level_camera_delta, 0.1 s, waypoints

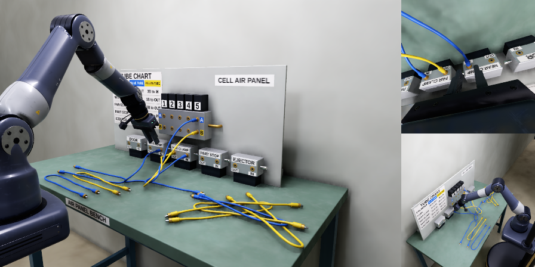R -204 273 1221, 29 88 38, -80 0 60, 29. Base. Camera 390, 0 20 98, 100 1 0

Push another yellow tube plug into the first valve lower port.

R499495497 B500500500
